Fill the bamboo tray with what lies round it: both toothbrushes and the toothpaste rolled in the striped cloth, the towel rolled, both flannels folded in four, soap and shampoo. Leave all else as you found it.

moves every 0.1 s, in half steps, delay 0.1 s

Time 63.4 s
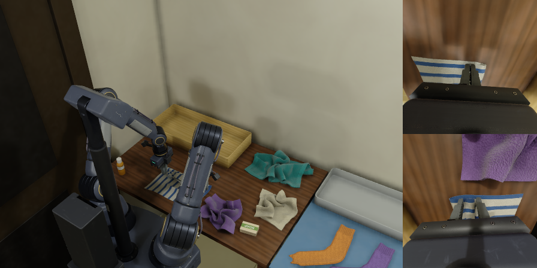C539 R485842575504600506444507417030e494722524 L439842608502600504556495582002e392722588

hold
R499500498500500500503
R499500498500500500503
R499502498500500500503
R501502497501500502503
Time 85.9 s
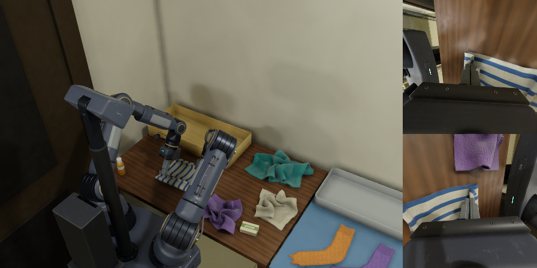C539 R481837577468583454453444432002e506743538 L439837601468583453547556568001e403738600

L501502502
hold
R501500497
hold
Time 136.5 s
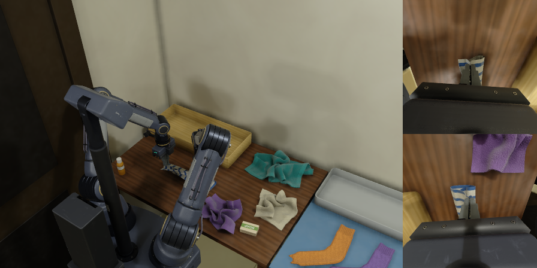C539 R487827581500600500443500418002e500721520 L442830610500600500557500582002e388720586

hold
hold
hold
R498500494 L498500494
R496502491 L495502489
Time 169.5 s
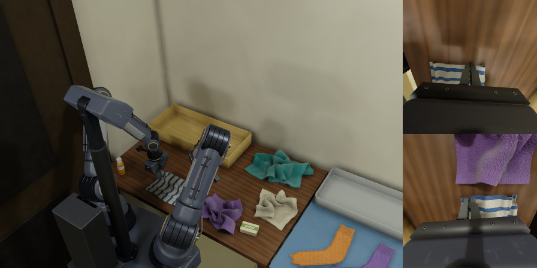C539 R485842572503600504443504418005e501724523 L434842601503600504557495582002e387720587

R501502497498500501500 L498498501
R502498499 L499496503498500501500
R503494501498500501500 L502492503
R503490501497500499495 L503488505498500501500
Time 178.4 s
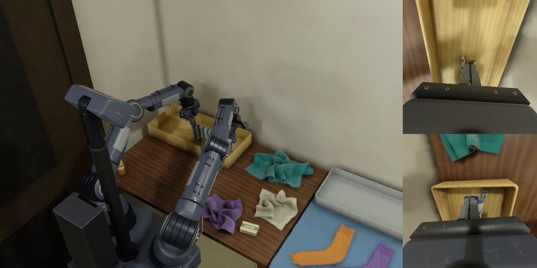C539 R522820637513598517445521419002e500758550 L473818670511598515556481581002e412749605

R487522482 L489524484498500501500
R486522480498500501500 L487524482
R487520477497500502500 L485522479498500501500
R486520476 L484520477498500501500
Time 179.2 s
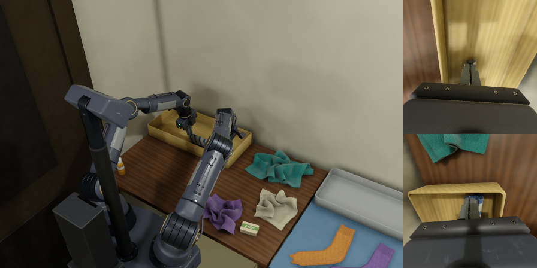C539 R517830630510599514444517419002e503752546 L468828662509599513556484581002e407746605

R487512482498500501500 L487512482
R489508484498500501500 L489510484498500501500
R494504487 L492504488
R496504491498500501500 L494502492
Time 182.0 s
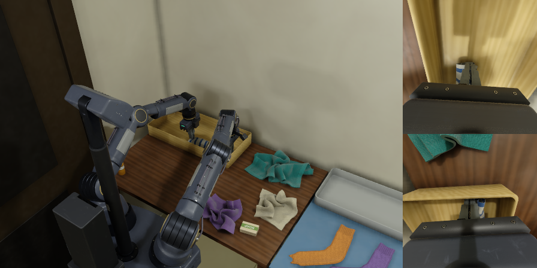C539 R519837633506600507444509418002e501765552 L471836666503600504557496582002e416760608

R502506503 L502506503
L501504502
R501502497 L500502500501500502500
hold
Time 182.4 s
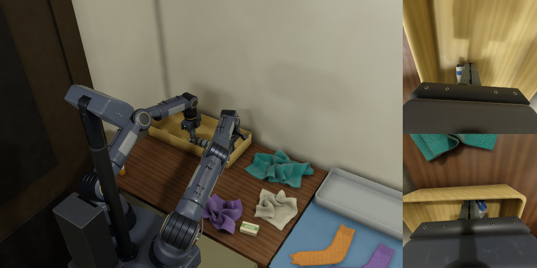C539 R520838634506600507444509418002e500769554 L472838667502600503557497582002e419764608

hold
hold
hold
hold
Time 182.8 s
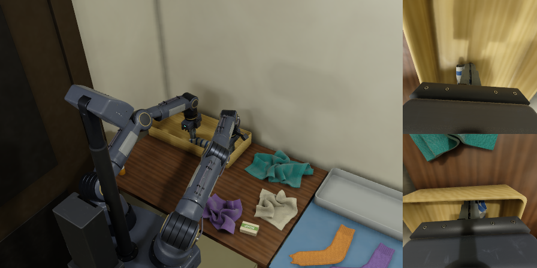C539 R520838634506600507444509418002e500769554 L472838667502600503557497582002e419764608

hold
R499498496
hold
hold
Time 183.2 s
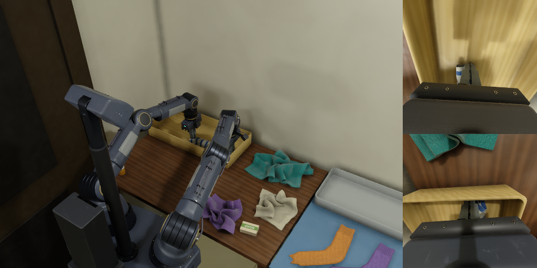C539 R520838634506600507444509418002e500769553 L472838667502600503557497582002e419764608

hold
R499498496501500502511 L498498497500500500511
L498498497499500498500
hold
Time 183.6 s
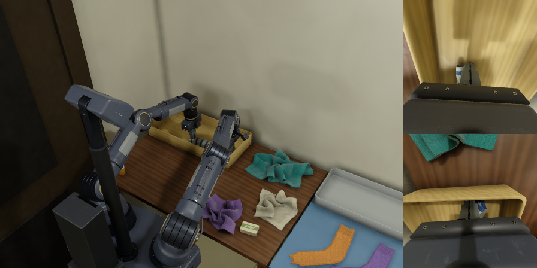C539 R520838634505600507443509418002e500769553 L472838667502600503557497582002e419764608

hold
R501494497 L499494498
R499486496502500499500 L499486498502500499500
R498476497503500498500 L498476497505500497500
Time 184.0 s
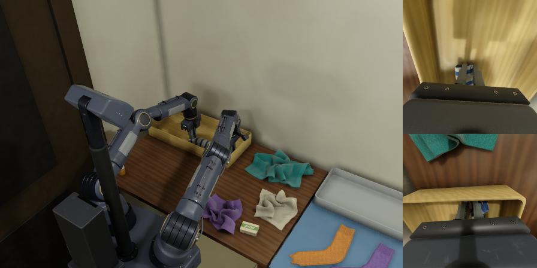C539 R520838634505600507443509418013e500769553 L472838667502600502557497582013e419764608

R498468494503500498500 L496468498505500497500
R498462494503500498500 L496464498505500497500
R498460494505500497500 L498462497505500497500
R499460496 L498460497505500497500
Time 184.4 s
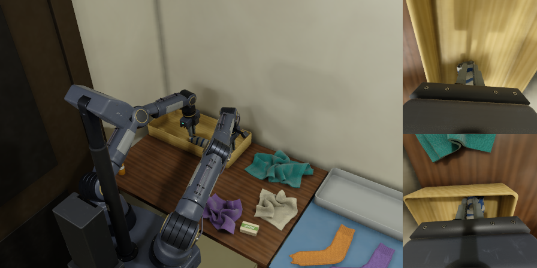C539 R520832633506599509444511418013e501763551 L471832668504600505557493582013e416759608

R500464493502500499527 L497464495503500498527
R499468488 L494468492
R497468482 L493468486
R496468473 L488468476
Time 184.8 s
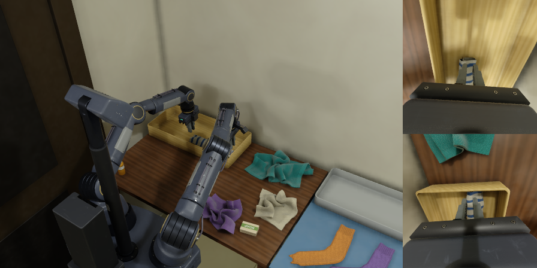C539 R520825633508599511444513418015e501757549 L471825667506600508556490582013e413753606

R498468465 L486466469e473464489
R496466456 L480466460e465458488
R496466452498500501500 L476466455e464456483
R496468449 L476468451e465454481
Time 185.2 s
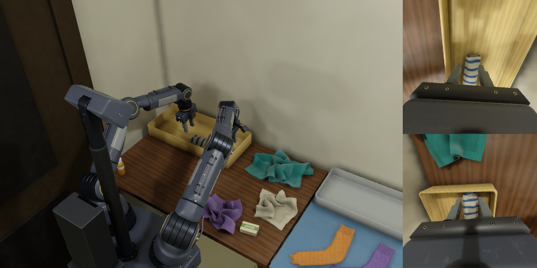C539 R519818626508599511444513418040e504747543 L468818661506599508557490582040e407744604

R497468446 L475468449
R496468445498500501500e519460453 L474468448
R496472445e516466457 L475470449
R498476448 L476474451
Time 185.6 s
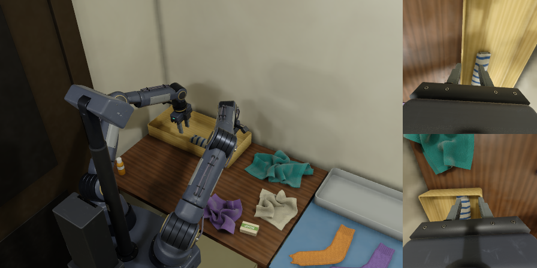C539 R519812616507599510444512418040e507737533 L462812651506599508557490582040e399734599

R496476452498500501500 L478476454
R495480457 L480480460
R497482463498500501500 L483482465
R499488474 L487488475
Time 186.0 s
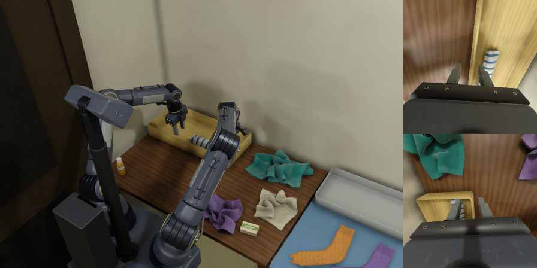C539 R518807606507599509444511418040e508729524 L458807642506599508556490582040e393727593

R499492481498500501500 L493490483
L497496492
L498498497
R499498498
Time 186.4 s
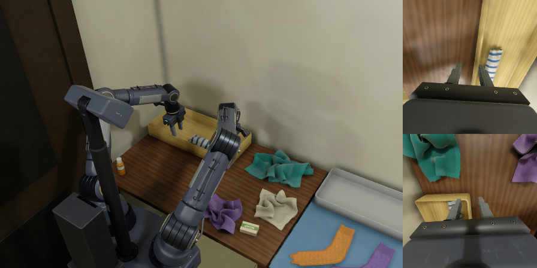C539 R518806602506599508444510418040e509727521 L456805639506600508557490582040e391724591

hold
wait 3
R500498500
hold
hold
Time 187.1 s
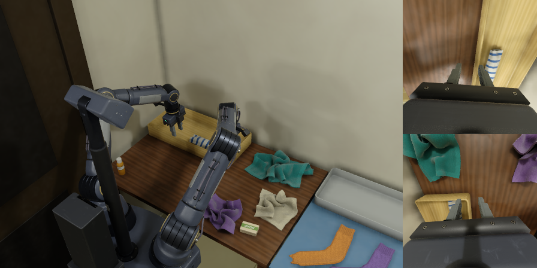C539 R518805602506599508444510418040e509727521 L456805639506600508557490582040e391724591

hold
R499500498500502500500
R501500497501504502500
R502500499501506502500
R504500499501510502500
R504500499500512500500
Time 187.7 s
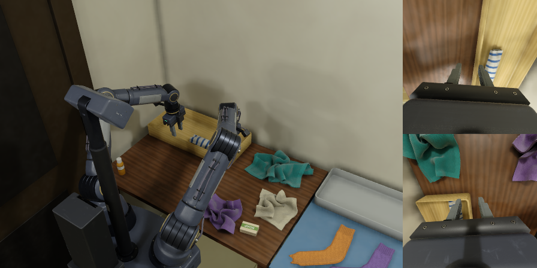C539 R518806602505599509441510420040e509727521 L456805639506600508557490582040e391724591

R507502500498516501500
R509502499499518503500
R510504500501522502500
R510502500501524502500
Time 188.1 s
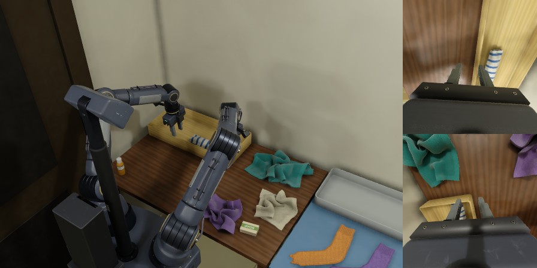C539 R520806603505600507433509426040e509728522 L456806639506600508557490582040e391724591

R511504502499526503500
R513504501501528504500
R513506501501530504500
R516506501499532503500
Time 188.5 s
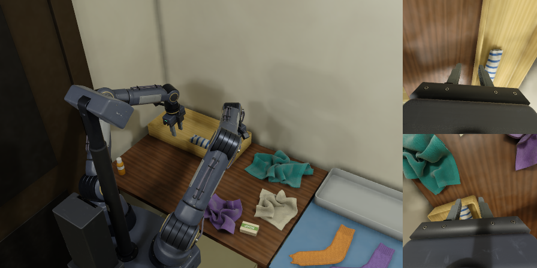C539 R522807603505600507420508440040e508729524 L456806639506600508557490582040e391724591

R516506501499532503500
R516506501499534503500
R516508501499536503500
R517508503499536503500
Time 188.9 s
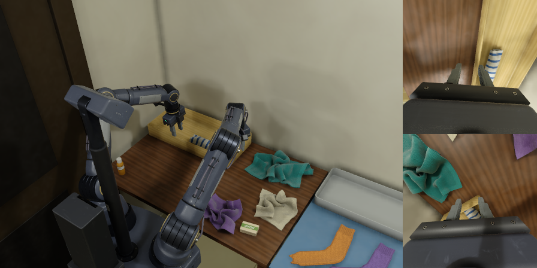C539 R525809604504600505408505460040e509731526 L456805639506600508557490582040e391724591

R517508503501538502500
R517508503501538502500
R517510503499538503500
R518510502499538503500
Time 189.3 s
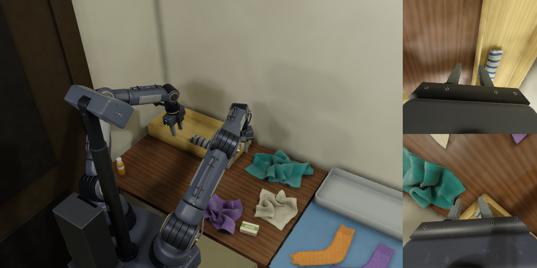C539 R529811605503600505401504486040e508733528 L456805639506600508557490582040e391724591

R518510502499538503500
R516510501499536503500
R517510503499536503500
R517510503499536503500
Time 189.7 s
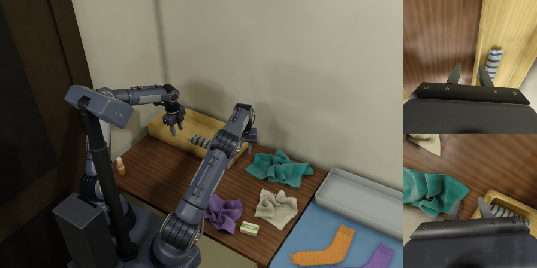C539 R533813606502600503401502513040e509736531 L456805639506600508557490582040e391724591

R517510503499534503500
R516512501499534503500
R513512501498532501500
R514512503500530500500
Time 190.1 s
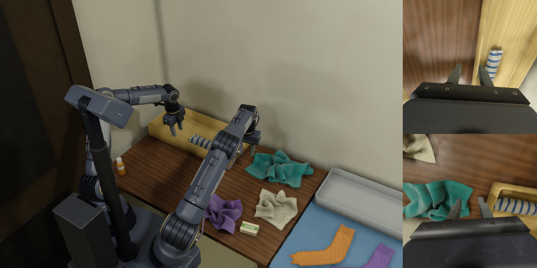C539 R536816607501600502407500538040e509740534 L456805639506600508557490582040e391724591

R512512504500528500500
R513512501498526501500
R513512501498524501500
R510512500500522500500
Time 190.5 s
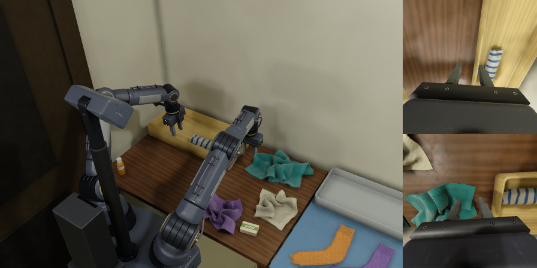C539 R539819608500600501417500556040e510743536 L456805639506600508557490582040e391724591

R508512502500520500500
R507512500500516500500
R507516500500514500500
R507514500500510500500
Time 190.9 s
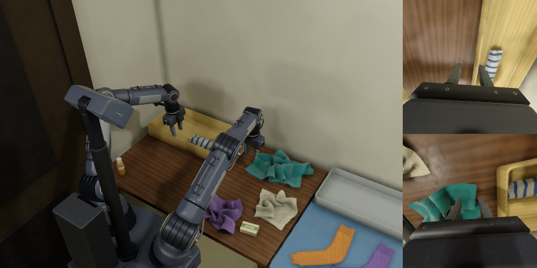C539 R541822609500600500426500567040e510746538 L456805639506600508557490582040e391724591

R504514499500506500500
R503516501500504500500
R502520499500504500500
R502524499
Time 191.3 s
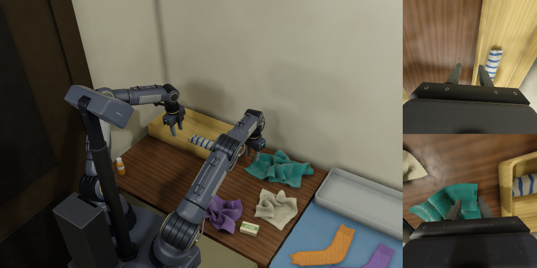C539 R542825609500600500430500571040e511748539 L456805639506600508557490582040e391724591

R502528499500502500500
R501530502
R500532500501502502500
R502532499
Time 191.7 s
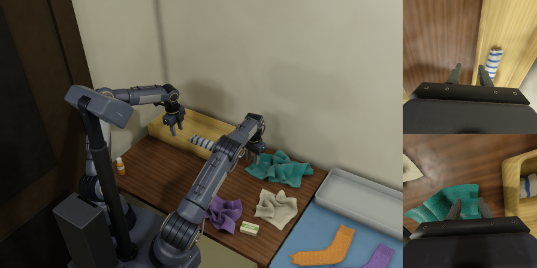C539 R543831609500600500431500573040e511751540 L456805639506600508557490582040e391724591

R502532499500502500500
R500528500
R500522500
R501516497
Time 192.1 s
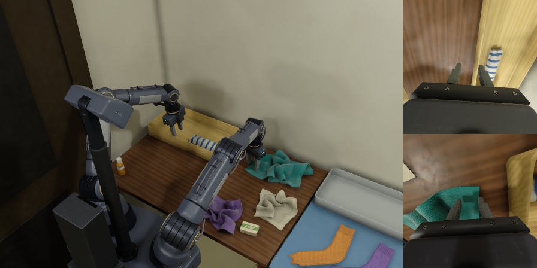C539 R543838610500600500432500574040e512755542 L456805639506600508557490582040e391724591

R501510497
R499504498
hold
hold
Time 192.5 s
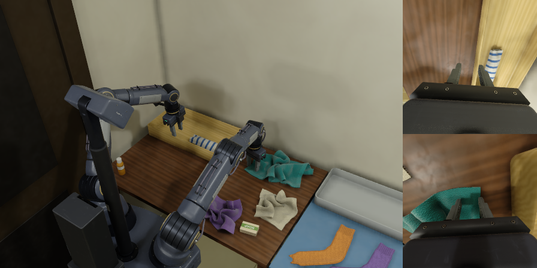C539 R543841610500600500432500574040e512756542 L456805639506600508557490582040e391724591

hold
R501500494
R504502492
R504504492
R501506497
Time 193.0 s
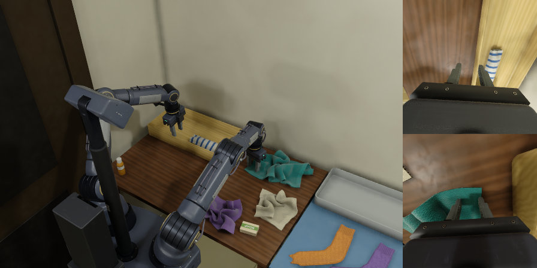C539 R544841609500600500432500574040e513756542 L456805639506600508557490582040e391724591

R499506498
R499506498500500500492
R499506498
hold
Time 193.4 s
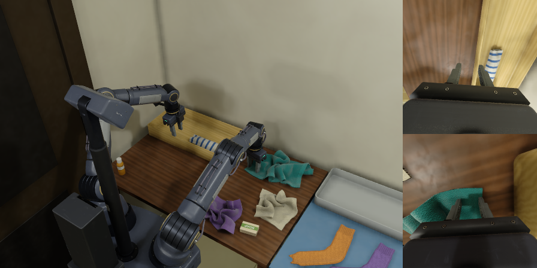C539 R544842609500600500432500574040e513757542 L456805639506600508557490582040e391724591

hold
R499506496500500500492
hold
hold
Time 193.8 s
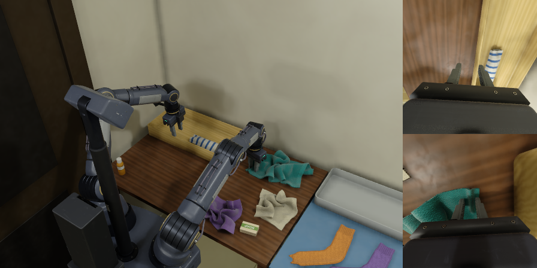C539 R544842609500600500432500574025e513757542 L456805639506600508557490582040e391724591

hold
R498504497500500500493 L501498497
hold
R498506497
hold
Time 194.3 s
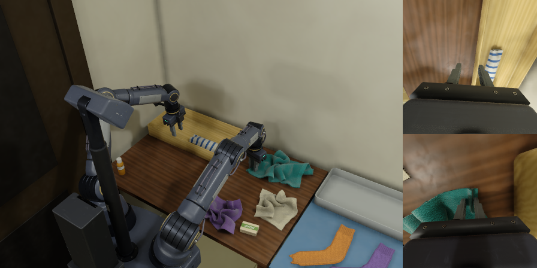C539 R544842609500600500432500574018e513756542 L456805639506600508557490582040e391724591

R498504497500500500493
hold
R498506497500500500496
hold
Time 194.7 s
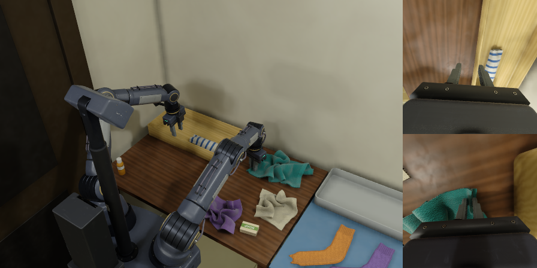C539 R544842609500600501432500574008e513756542 L456805639506600508557490582040e391724591

R499506496498500501497
hold
R499504496
hold
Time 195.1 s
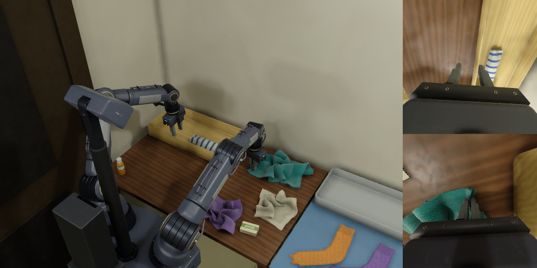C539 R544842609500600500432500574005e513757542 L456805639506600508557490582040e391724591

R499506496500500500497
hold
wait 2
R501498494500498500500 L499498498500500500510
R503488491502494499500 L499496496
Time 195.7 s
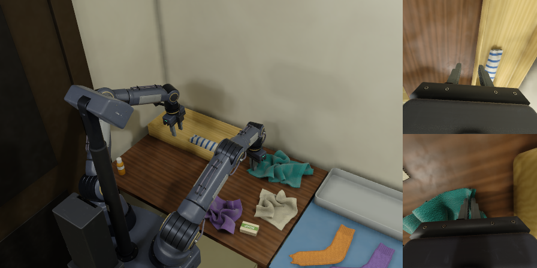C539 R544842609500600501432500574005e513756542 L456805639506600508557490582040e391724591

R506470488505488497500 L499494496501500497500
R506452488508484494500 L498490494
R508436487509480492500 L497488492499500496500
R511428485510476490500 L499488491499500496500
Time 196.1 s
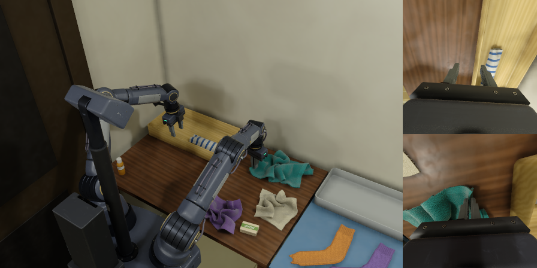C539 R545835608503600505426499568004e513750538 L456804638507599508556489582050e390724590

R511422485510474490500 L497488492498500494500
R513418484509474489500 L497486492498498494500
R510420483509474489500 L497484492498498494500
R509420484509474489500 L498484490497500492500
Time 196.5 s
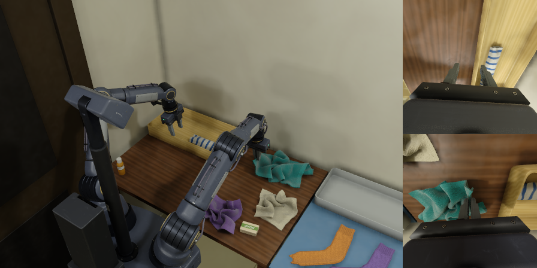C539 R548819605509599513415501553004e512738530 L456802637511599507555488582050e387722589

R510424486508476487500 L499484488497500492500
R510424486508476487500 L499484488497500492500
R510418486508474487500 L499482488497500492500
R509416484509474484500 L498484490497500492500
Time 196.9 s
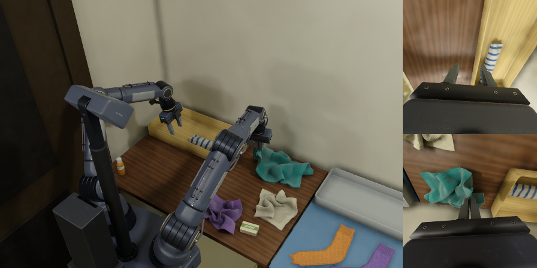C539 R550803602514597521407506537004e511729521 L456799635517598505555487583050e384721588

R507414485509474484500 L498484490497500492500
R509410484509474482500 L498484490497500492520
R509408484507474483500 L499484488497500492500
R507404485508472480500 L503484486496500491500
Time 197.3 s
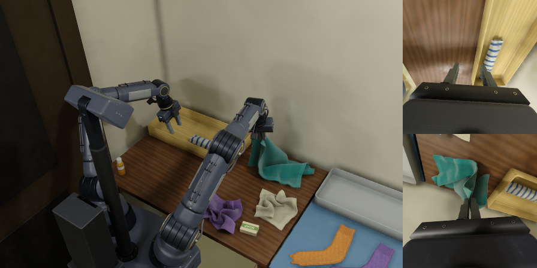C539 R552785599521593530403515520004e509721511 L455796633522597502554486583051e381720586

R507408485508474480500 L504482485495500489500
R505408487507474478500 L506480484495500489500
R503410486505474479500 L506480481494500487500
R501412487504476481500 L510480479494498487500
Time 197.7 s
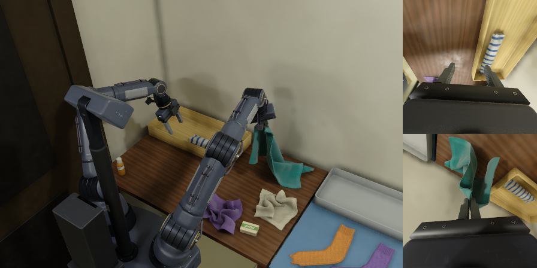C539 R554766597527588540404529503004e506716502 L457792630529596499553484583070e378719584

R501414487504476481500 L510478476493498486500
R496418488504476478500 L512476475491500484500
R494422487502478479500 L512476475493500483500
R492420488502478479500 L514476471493498483500
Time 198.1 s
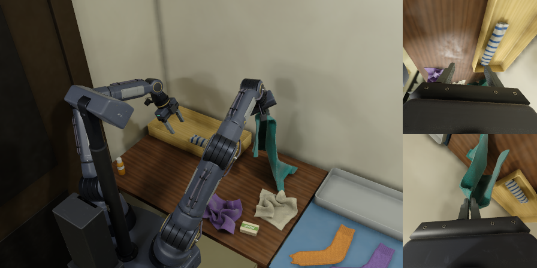C539 R554749594532582547410542488004e504713496 L459788626539592494551484585070e375718582

R489418491501476477500 L516476470490498482500
R485418489500476476500 L517474471490500482500
R484418487500478476500 L517476471490500482500
R481420486500478476500 L517476469492498481500
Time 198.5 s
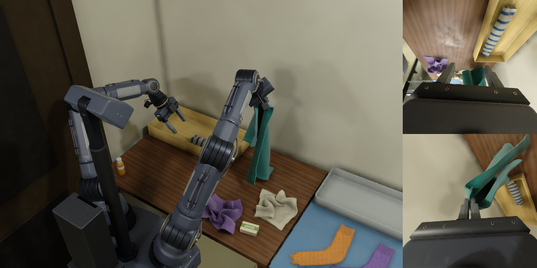C539 R551732592537576553421556474004e502711492 L462783620550586489548483586070e372717580

R481422486500478476500 L517476469492498481500
R480428485500480478500 L517474471490498482500
R478438486498482480500 L517476471490500482500
R476446487499484481500 L517478471490498482500
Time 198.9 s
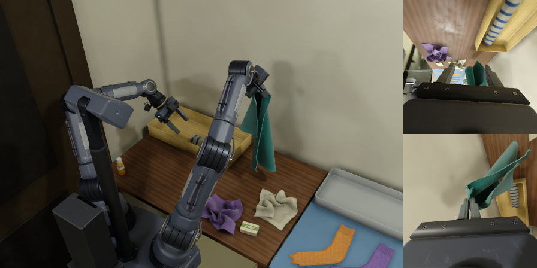C539 R547717590540570558436567463004e499709489 L466778614561578485544483588070e369716578

R475458485496486483500 L517478471491498484500
R476466483495488486500 L516478474491498484500
R470476482495488489500 L516480474491498484500
R465484481494490492500 L515482475493498486500
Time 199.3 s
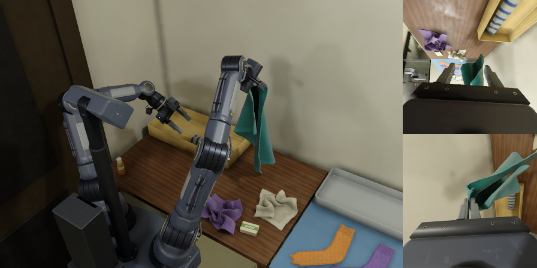C539 R542709587542568561448573455004e497708487 L470774609570569481541483590070e367715576

R458488478493490493500 L513482476494500487500
R451490475491490494500 L511484478494500487500
R448488475491490494500 L511486480495498489500
R450490477491492494500 L510486483494498492500
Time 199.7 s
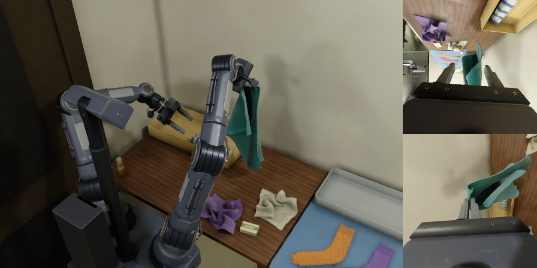C539 R534707583541569560455572448004e495707483 L473770604576561478539484591070e365715575

R454492479492494496500 L508488487495500493500
R460494481493494497500 L506492488495500493500
R468496486 L505494489
R478496489497496499500 L503496493499500496500
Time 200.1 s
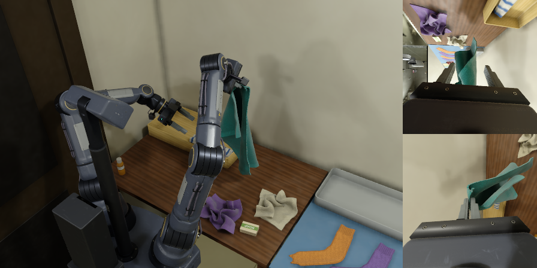C539 R525705579540571558459571443004e494706480 L475769602579556477537485592070e365715574

hold
L499498498500500500500
hold
hold
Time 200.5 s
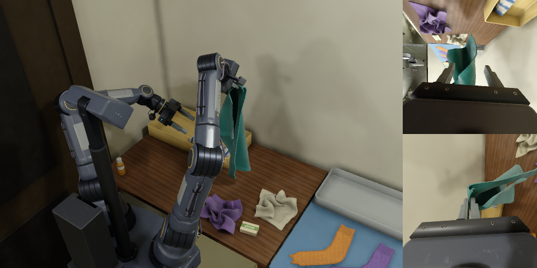C539 R523705578540571558460570441004e493706479 L475768601580556477537485592070e364715574

hold
hold
hold
hold
